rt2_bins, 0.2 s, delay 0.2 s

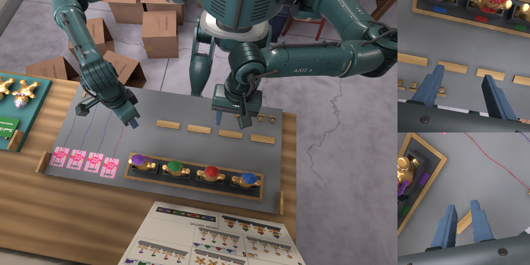R 508 -269 140, 8 7 -99, -63 -77 -10, 20. L 485 26 200, 17 1 -99, -1 -100 -2, 54. Base. Camera 733 -22 746, -35 -6 -94, -17 98 1

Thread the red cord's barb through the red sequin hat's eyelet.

0 112 121 120 132 135 100 208 128 128 128 128 128 128 129 128 128 128
